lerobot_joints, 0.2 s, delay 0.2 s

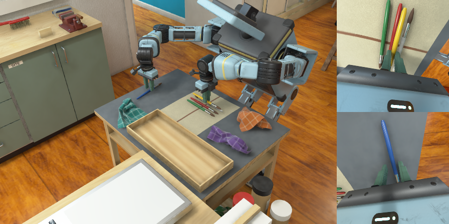R joints 126 51 -86 92 92 -96 33, 562 -314 879, -1 0 -100, 14 -99 0, 30. L joints 146 14 -104 104 -71 78 -5, 441 4 897, 0 1 -100, -100 1 0, 11. Torso joints 310. Base. Camera 1425 945 1890, -48 -62 -62, -76 65 -6
{"right_j1.pos": 125.9, "right_j2.pos": 50.9, "right_j3.pos": -86.2, "right_j4.pos": 91.7, "right_j5.pos": 92.1, "right_j6.pos": -96.0, "right_j7.pos": 33.2, "right_grip.pos": 28, "left_j1.pos": 145.6, "left_j2.pos": 13.6, "left_j3.pos": -103.7, "left_j4.pos": 103.8, "left_j5.pos": -70.6, "left_j6.pos": 77.8, "left_j7.pos": -5.0, "left_grip.pos": 10, "t1.pos": 309.7, "forward.pos": 0.0, "left.pos": 0.0, "turn_left.pos": 0.0}

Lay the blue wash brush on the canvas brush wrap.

{"right_j1.pos": 124.5, "right_j2.pos": 51.0, "right_j3.pos": -86.5, "right_j4.pos": 92.0, "right_j5.pos": 91.1, "right_j6.pos": -94.6, "right_j7.pos": 33.2, "right_grip.pos": 28, "left_j1.pos": 144.2, "left_j2.pos": 12.2, "left_j3.pos": -104.1, "left_j4.pos": 104.1, "left_j5.pos": -71.8, "left_j6.pos": 76.4, "left_j7.pos": -3.3, "left_grip.pos": 8, "t1.pos": 309.7, "forward.pos": 0.0, "left.pos": 0.0, "turn_left.pos": 0.0}
